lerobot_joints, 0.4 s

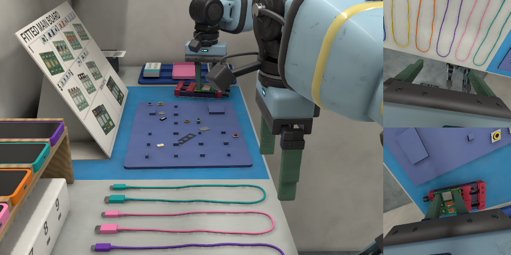R joints 109 76 -72 110 90 -98 -45, 453 -425 38, -1 0 -100, 98 -20 -1, 30. L joints 137 54 -83 124 109 -101 72, 404 226 142, 0 0 -100, 0 -100 0, 110. Torso joints 340. Base. Camera 537 722 426, -3 -91 -41, -100 4 0
{"right_j1.pos": 109.5, "right_j2.pos": 75.7, "right_j3.pos": -71.6, "right_j4.pos": 109.8, "right_j5.pos": 89.6, "right_j6.pos": -97.9, "right_j7.pos": -45.1, "right_grip.pos": 28, "left_j1.pos": 136.7, "left_j2.pos": 53.9, "left_j3.pos": -82.7, "left_j4.pos": 124.0, "left_j5.pos": 108.5, "left_j6.pos": -100.8, "left_j7.pos": 72.5, "left_grip.pos": 100, "t1.pos": 339.9, "forward.pos": 0.0, "left.pos": 0.0, "turn_left.pos": 0.0}

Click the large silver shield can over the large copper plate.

{"right_j1.pos": 110.4, "right_j2.pos": 75.5, "right_j3.pos": -70.7, "right_j4.pos": 109.5, "right_j5.pos": 90.4, "right_j6.pos": -99.5, "right_j7.pos": -45.0, "right_grip.pos": 31, "left_j1.pos": 136.7, "left_j2.pos": 53.9, "left_j3.pos": -82.7, "left_j4.pos": 124.0, "left_j5.pos": 108.5, "left_j6.pos": -100.8, "left_j7.pos": 72.5, "left_grip.pos": 100, "t1.pos": 339.9, "forward.pos": 0.2, "left.pos": 0.0, "turn_left.pos": 0.0}
